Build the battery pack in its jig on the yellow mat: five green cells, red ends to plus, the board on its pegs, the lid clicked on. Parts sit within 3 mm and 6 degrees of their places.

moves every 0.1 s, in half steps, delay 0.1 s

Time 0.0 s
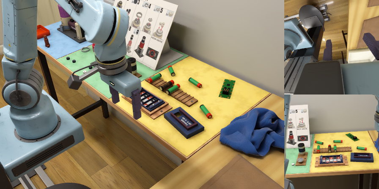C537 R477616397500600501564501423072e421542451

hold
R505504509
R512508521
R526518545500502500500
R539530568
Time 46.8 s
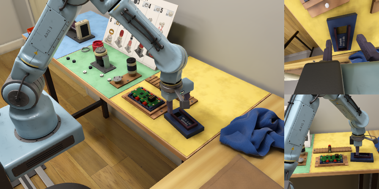C537 R516665441499600501585500553057e457561452

R509504489
R503500497
hold
hold
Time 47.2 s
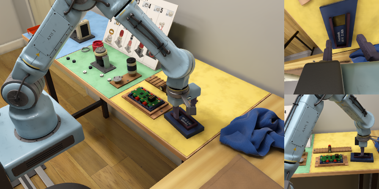C537 R518666438499600501585500552057e458562452

R502510501500502500500
R502518501
R502524501
R500524500498500499491
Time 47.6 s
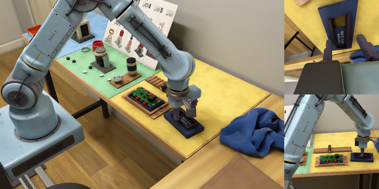C537 R518668438499600501586500551057e460563452

R502520501
R503512503
hold
R500502500
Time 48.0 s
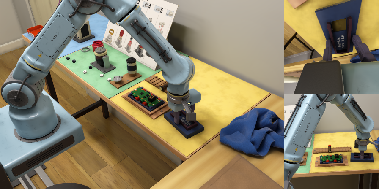C537 R519672439500600500586500551048e462565452

R500500500500500500482
R500502500
hold
hold
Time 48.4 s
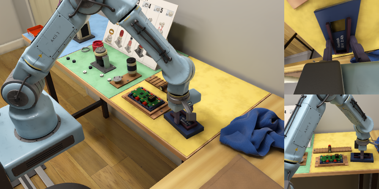C537 R519672439500600500586500551041e462565452

hold
hold
R500488500
R500474500
R498454504500506500500
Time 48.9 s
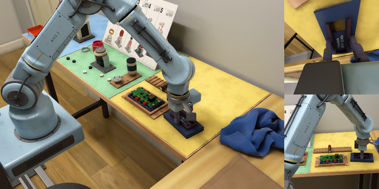C537 R519670439499600500586501551040e461564452

R495442506500516500500
R492454514500532500500
R489474519500546500500
R486490526500556500500
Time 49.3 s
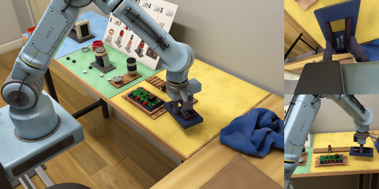C537 R517661441499600500593500536040e455559456

R483496527500562500500
R482500529500564500500
R484502530500564500500e490496542
R484500530500566500500e490498542
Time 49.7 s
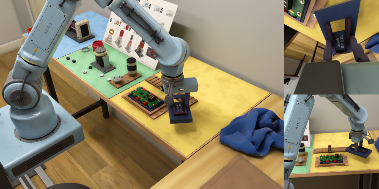C537 R514660447500600500599500490040e453558463

R484500530500566500500e489498539
R483500527500564500500e488496536
R482500529500564500500e488498536
R484500530500564500500e488498536
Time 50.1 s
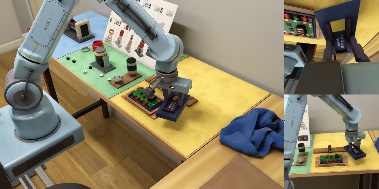C537 R510660453500600500583500443040e450557471

R484500530500564500500e487500538
R482500529500566500500e487500538
R482500529502566501500e487502538
R485498528500564500500
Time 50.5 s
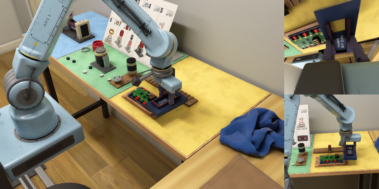C537 R506660459500600500546500411040e447557480

R485500528499564502500
R482500529500564500500
R482500529500566500500
R482500529500566500500
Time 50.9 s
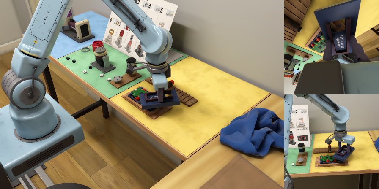C537 R503660465500600500505500400040e444558486

R485502528502564501500
R483500527502564501500
R482502529499564502500e482514549
R485506528499560502500e486518551
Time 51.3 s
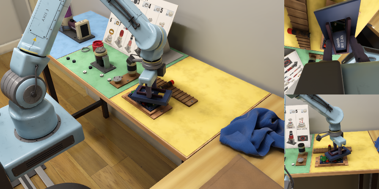C537 R498660471500600501451501413040e439560497

R487510523500552500500e490518542
R491512516500538500500
R493514510500522500500
R498512504
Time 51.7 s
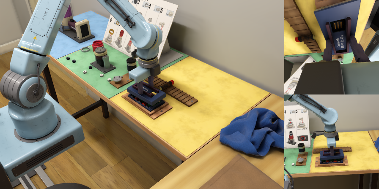C537 R496662476499600501425500434040e438563504

R500506500500502500500
hold
R500500500
hold
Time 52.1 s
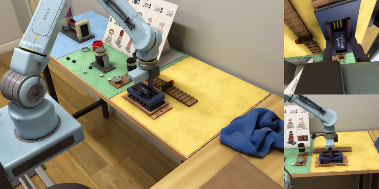C537 R496664476499600501423500436040e438564505

hold
R500504500
R500510500502500501500
R500512500
R500512500
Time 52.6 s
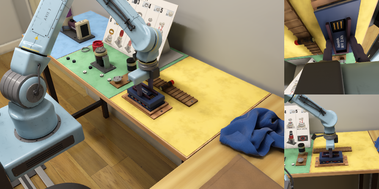C537 R496665476499600501423500436040e439564504

R500512500
R500512500
hold
hold
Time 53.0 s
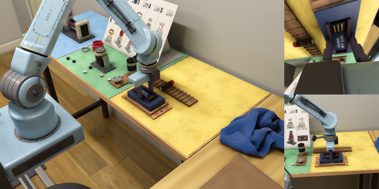C537 R496667476499600501423500436040e440565505

R500510500
R500516500
R500526500503500497500
R500534500
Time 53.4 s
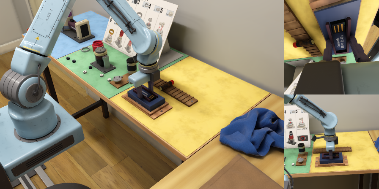C537 R496667476499600501423500436040e441565505

R500538500503500497500
R499542502504500495500
hold
hold
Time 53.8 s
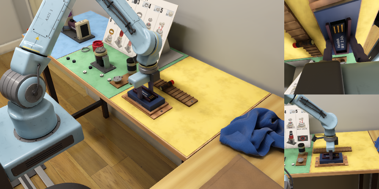C537 R496668476500600501423500436040e441565505

R500522500503500497500
R500504500500500500510
R500502500500500500508
hold
hold
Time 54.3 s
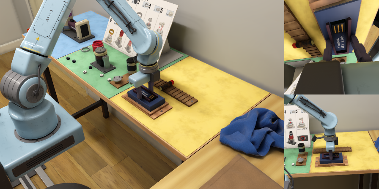C537 R496668476499600501423500436049e441565505

R500500500501500498512
R502492501
R503478503
R503456503
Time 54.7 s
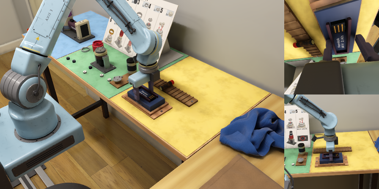C537 R496666476500600501423500436061e439564504

R502436501
R500424500e460470486
R500422500e463472485
R500440500e472478485
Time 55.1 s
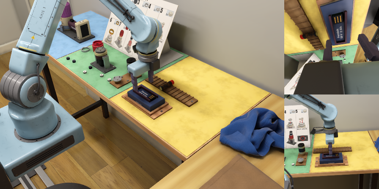C537 R496652477500600501423501436061e431558501

R500460500e482486487
R500482500e492494494
hold
hold
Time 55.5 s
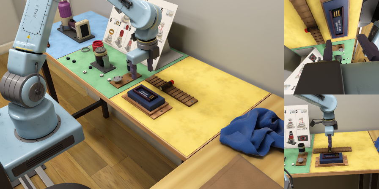C537 R496645477500600501423501436061e429556500

hold
hold
hold
hold
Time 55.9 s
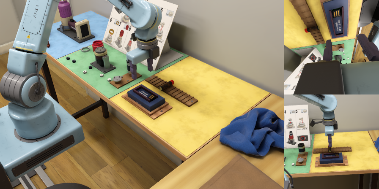C537 R496645477500600501423501436061e429556500

hold
hold
hold
hold
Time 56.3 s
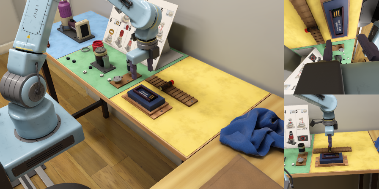C537 R496645477500600501423501436061e429556500

done
